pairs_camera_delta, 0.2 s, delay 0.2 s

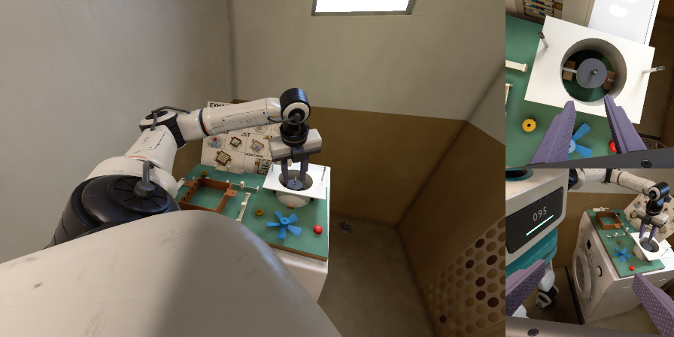R 290 119 -3, -59 14 80, 65 -51 57, 128. L 133 29 622, 16 63 76, 98 -20 -4, 42. Base. Head 63 36. Camera 537, 0 -81 -58

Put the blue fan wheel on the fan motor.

R: position x=+0 y=+0 z=+0 rotation rx=+0.0 ry=+0.1 rz=+0.0 | L: position x=-30 y=+64 z=-53 rotation rx=+5.7 ry=+19.8 rz=+24.5 | base forward=+0 left=+0 turn_left=+0.0
